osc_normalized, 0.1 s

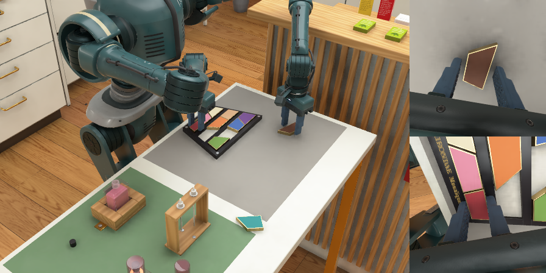R 213 9 28, 1 1 -100, 100 -3 0, 26. L 451 177 20, 1 0 -100, -94 33 -1, 47. Base. Camera 917 -964 911, -45 65 -61, 82 57 0

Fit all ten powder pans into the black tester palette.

[0.000, 0.000, 0.000, -0.005, -0.005, 0.000, 0.25, 0.002, 0.000, -0.004, 0.000, 0.000, 0.000, 0.51, 0.000, 0.000, 0.000]
